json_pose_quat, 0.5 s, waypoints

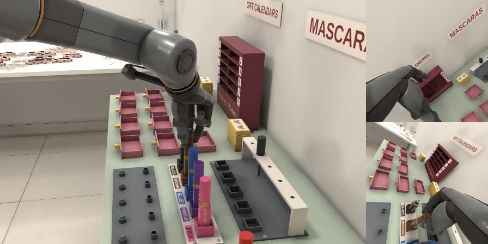R 538 -223 113, -2 0 -100, 58 82 -1, 10, tips 16 33 124, 25 59 125, 6 60 124, -13 42 58. L 543 114 391, 0 0 -100, -100 0 0, 96, tips 17 13 122, 29 -106 123, 6 -107 125, -18 -107 121. Base. Camera 442 -925 448, 11 91 -39, 99 -12 0
{"right": {"position": [0.538, -0.223, 0.113], "rotation": [0.008, -0.304, -0.953, 0.005], "gripper": 0.010, "thumb": [0.016, 0.033, 0.124], "index": [0.025, 0.059, 0.125], "middle": [0.006, 0.060, 0.124], "ring": [-0.013, 0.042, 0.058]}, "left": {"position": [0.543, 0.114, 0.391], "rotation": [0.000, 0.707, -0.707, 0.000], "gripper": 0.096, "thumb": [0.017, 0.013, 0.122], "index": [0.029, -0.106, 0.123], "middle": [0.006, -0.107, 0.125], "ring": [-0.018, -0.107, 0.121]}, "base": [0.000, 0.000, 0.000]}

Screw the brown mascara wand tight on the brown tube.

{"right": {"position": [0.539, -0.221, 0.112], "rotation": [0.009, -0.618, -0.786, 0.004], "gripper": 0.000, "thumb": [0.018, 0.047, 0.119], "index": [0.024, 0.052, 0.123], "middle": [0.006, 0.054, 0.122], "ring": [-0.013, 0.043, 0.056]}, "left": {"position": [0.543, 0.113, 0.390]}}
